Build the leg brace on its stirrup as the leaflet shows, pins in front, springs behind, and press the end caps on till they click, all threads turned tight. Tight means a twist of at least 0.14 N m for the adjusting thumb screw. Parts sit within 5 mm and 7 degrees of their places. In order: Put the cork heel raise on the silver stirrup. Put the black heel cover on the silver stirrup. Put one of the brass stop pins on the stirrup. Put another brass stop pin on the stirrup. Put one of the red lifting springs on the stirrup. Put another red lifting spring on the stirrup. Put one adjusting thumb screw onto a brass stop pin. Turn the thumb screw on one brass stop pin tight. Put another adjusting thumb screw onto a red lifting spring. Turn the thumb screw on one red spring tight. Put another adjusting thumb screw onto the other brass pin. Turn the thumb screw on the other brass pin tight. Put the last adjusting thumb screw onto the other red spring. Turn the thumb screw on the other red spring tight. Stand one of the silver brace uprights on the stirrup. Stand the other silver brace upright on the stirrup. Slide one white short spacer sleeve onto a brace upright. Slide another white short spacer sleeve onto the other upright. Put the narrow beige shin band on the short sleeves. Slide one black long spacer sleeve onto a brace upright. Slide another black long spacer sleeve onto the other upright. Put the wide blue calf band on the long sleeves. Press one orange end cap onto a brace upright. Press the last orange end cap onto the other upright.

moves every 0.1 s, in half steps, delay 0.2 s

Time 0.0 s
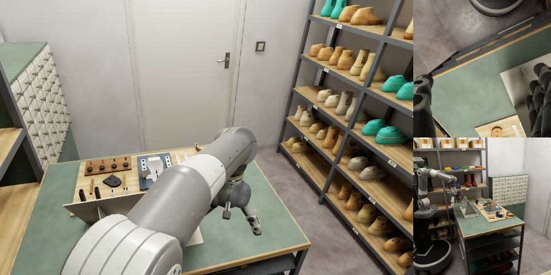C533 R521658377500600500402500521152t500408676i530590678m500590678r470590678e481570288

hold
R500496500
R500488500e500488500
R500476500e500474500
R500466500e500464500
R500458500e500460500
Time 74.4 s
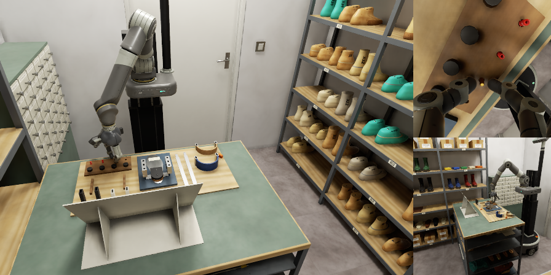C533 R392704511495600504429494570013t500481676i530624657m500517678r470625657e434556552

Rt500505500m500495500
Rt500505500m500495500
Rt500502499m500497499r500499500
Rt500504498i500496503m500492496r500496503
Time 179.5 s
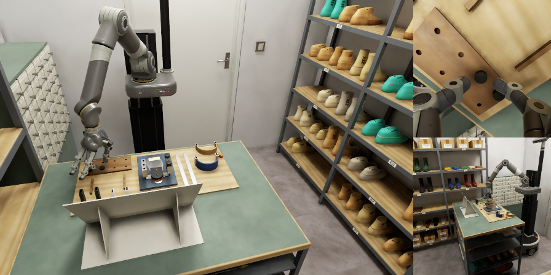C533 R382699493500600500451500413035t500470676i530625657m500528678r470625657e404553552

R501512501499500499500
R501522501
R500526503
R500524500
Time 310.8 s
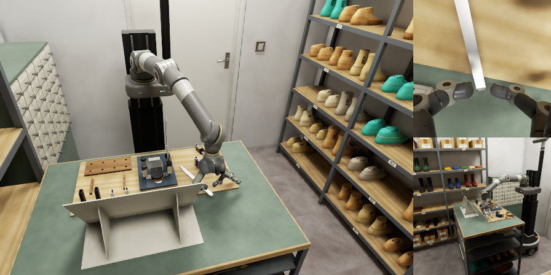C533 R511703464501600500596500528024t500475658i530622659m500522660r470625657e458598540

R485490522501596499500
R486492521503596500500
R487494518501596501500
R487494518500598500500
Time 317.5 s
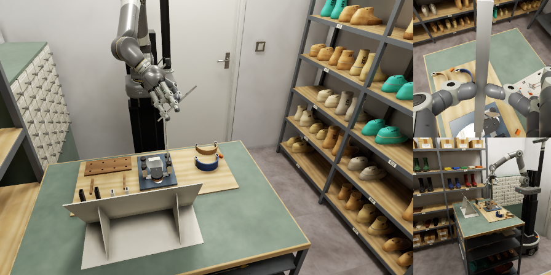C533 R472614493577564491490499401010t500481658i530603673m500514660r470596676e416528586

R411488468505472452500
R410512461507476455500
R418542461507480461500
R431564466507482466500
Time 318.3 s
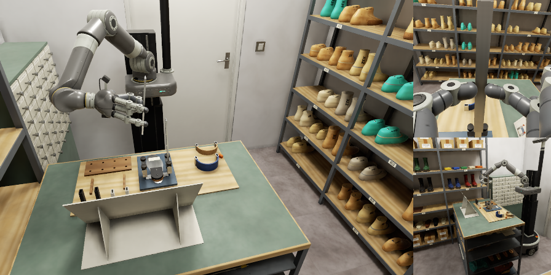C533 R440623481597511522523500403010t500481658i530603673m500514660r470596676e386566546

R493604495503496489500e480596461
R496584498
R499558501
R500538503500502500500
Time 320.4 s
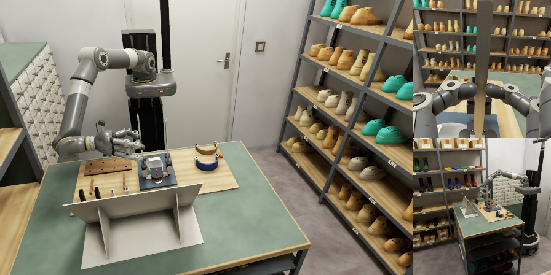C533 R436656479596503527527500404010t500481658i530603673m500514660r470596676e381591536

R500510500501498501500
hold
R500504503500500500500
hold
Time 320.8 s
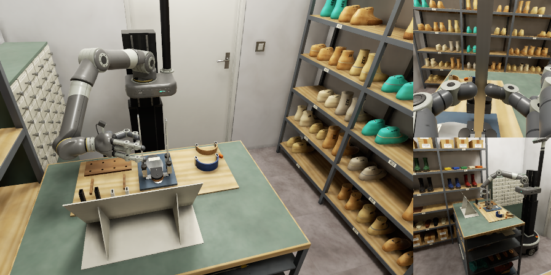C533 R436657479596503527527500404010t500481658i530603673m500514660r470596676e381592536

R500502500
hold
R500496500
R499490501
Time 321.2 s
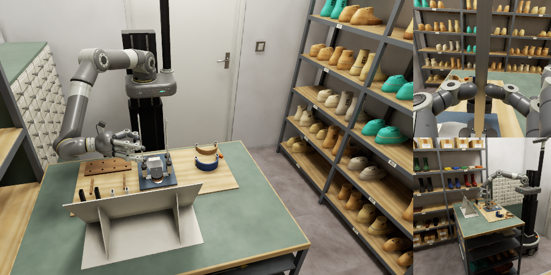C533 R436657479596503527527500404010t500481658i530603673m500514660r470596676e381592536

hold
R500496500
hold
hold
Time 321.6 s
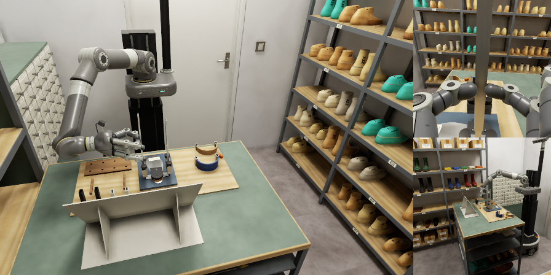C533 R436656479596503527527500404010t500481658i530603673m500514660r470596676e381591536

R501500501
R501500501500500497500
R501500501
hold
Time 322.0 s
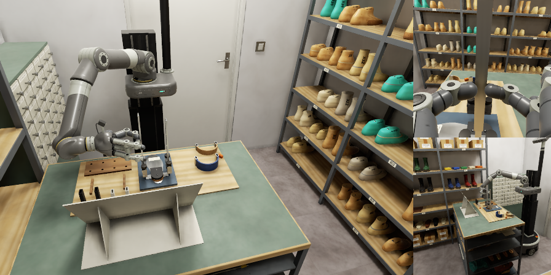C533 R436656479596502527527500404010t500481658i530603673m500514660r470596676e381591536

hold
R500506500
R500512500
R500512500
R500510500
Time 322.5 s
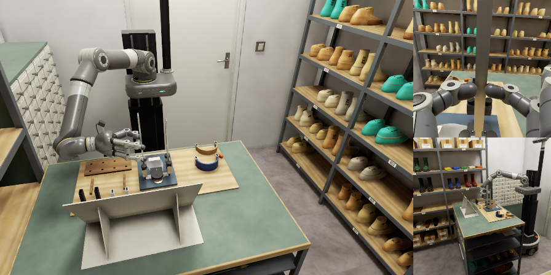C533 R436657480596502527527500404010t500481658i530603673m500514660r470596676e380592536

hold
R500502500
hold
hold
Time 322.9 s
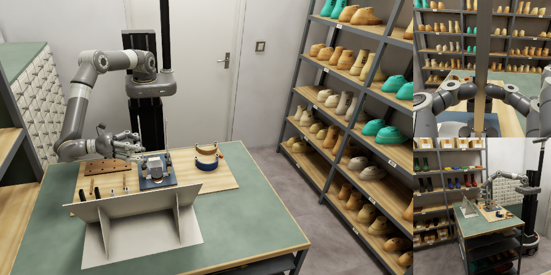C533 R436659479596501527527500404010t500481658i530603673m500514660r470596676e380594535

R501512501
R501522501
R500526500
R500524500
R500516500
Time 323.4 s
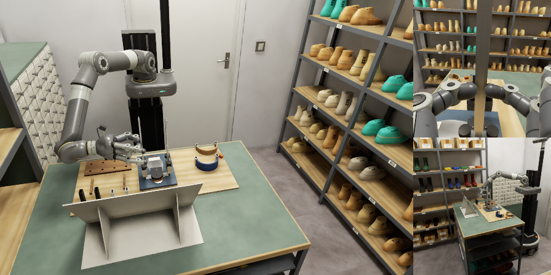C533 R436662480596502527527500404010t500481658i530603673m500514660r470596676e380597535

hold
hold
hold
hold
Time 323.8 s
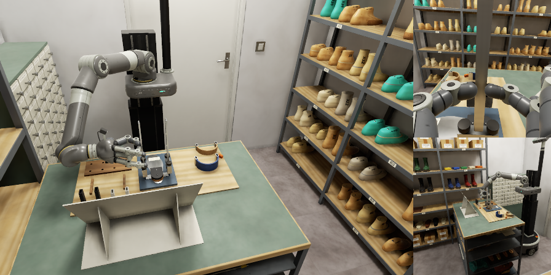C533 R436664479596502527527500404010t500481658i530603673m500514660r470596676e380598534

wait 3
Rt500506497i500503498m500491495
Rt500501499i500501500m500498499
Rt500499500m500501500
Rt500497500m500503500
Rt500496500m500504500
Rt500491500i500507495m500510500r500510495
Rt500493500i500514491m500510500r500517490
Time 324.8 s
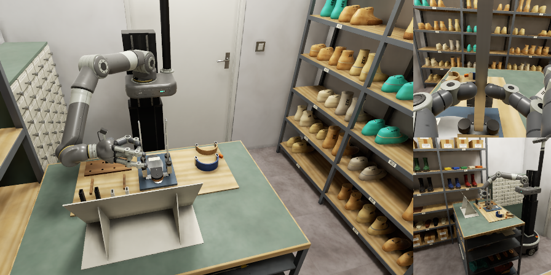C533 R436665479596502527527500404013t500479658i530603673m500515660r470596676e380598534

Ri500513491r500521487
Ri500514490r500518487
Ri500510492r500513490
Rr500508493
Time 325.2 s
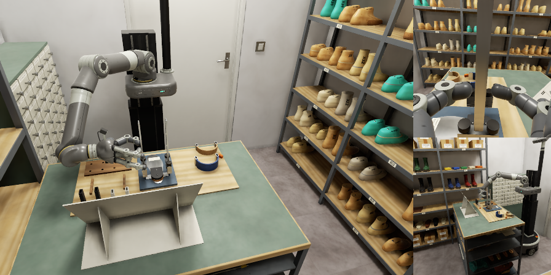C533 R436664479596502527527500404029t500473658i530616664m500525661r470613666e380598534

Rr500505496
Ri500502498
hold
hold
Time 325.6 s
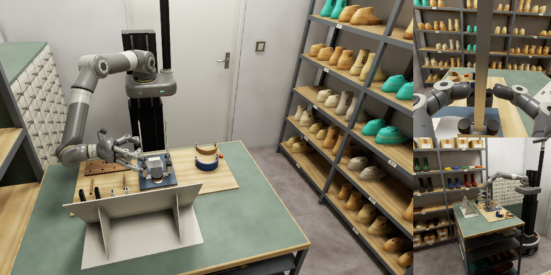C533 R436664479596501527527500404031t500472658i530624658m500526661r470624657e380598534

R486500497i500503498
R472500493
R465500492i500502498
R471500492
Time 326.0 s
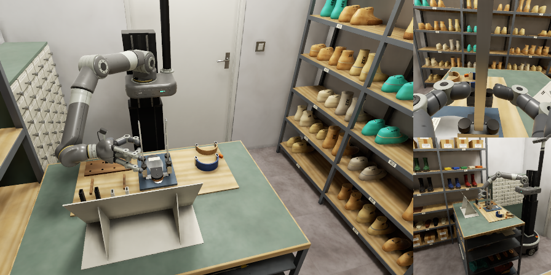C533 R434664479596502527527500404031t500472658i530623658m500526661r470625657e378600535

R482500495
hold
hold
hold
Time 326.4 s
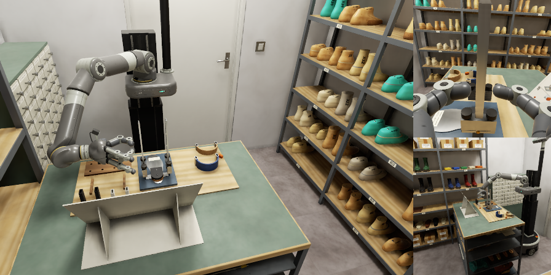C533 R428664477596502527527500404031t500472658i530625657m500526661r470625657e376602535

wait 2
Rt500493507m500507506
Rt500476517m500527517
Rt500451520m500550519
Rt500449513m500556511
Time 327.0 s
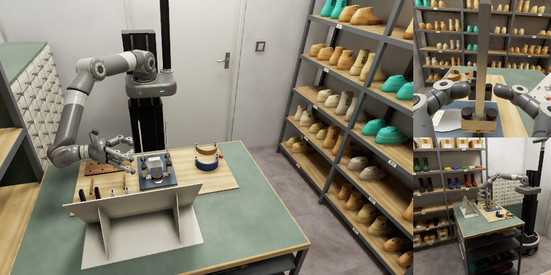C533 R429664478596501527527500404045t500465665i530625657m500534668r470625657e376602535

Rt500460503
Rm500519497
Rt500487497
Rt500493498
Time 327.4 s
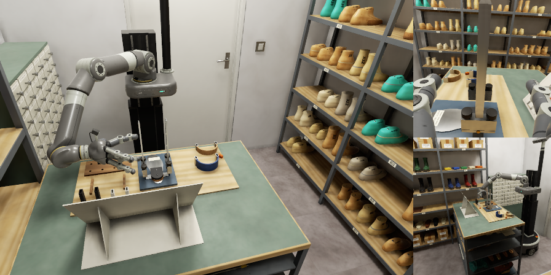C533 R429664478596501527527500404151t500414678i530625657m500589679r470625657e376602535

R499498499500502500500t500501499m500497500
R487494498500506503500t500511499m500488500
R472486496500514508500m500488500e498456510
R459474494498526518500t500510499m500489499e505414520
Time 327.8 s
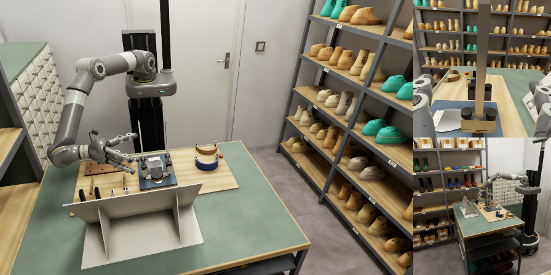C533 R428664477597502525525500403149t500413677i530625657m500586679r470625657e376601536

R454466491496534528500t500508499m500490499e516382532
R461466490497540532500t500507500m500489500e532374538
R469472487500542535500t500506500m500488500
R478478488503542538500t500507500m500487500
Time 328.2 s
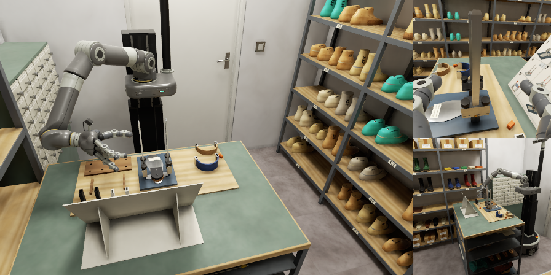C533 R418658475598520500500501400123t500424676i530625657m500571678r470625657e379578542

R483480488504542537500t500507500m500488500
R489484488508542536500t500508500m500488500
R494486484513542534500t500508499m500488500
R498490483514544533500t500509500m500488500
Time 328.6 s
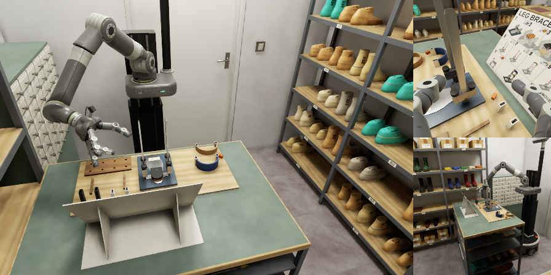C533 R414655471584546472468501405102t500431676i530625657m500556678r470625657e394555552

R502494482516544532500t500509500m500488500
R505498482520544531500t500510500m500488500
R509502481521546529500t500510500m500488500
R512504481522546526500t500510500m500488500
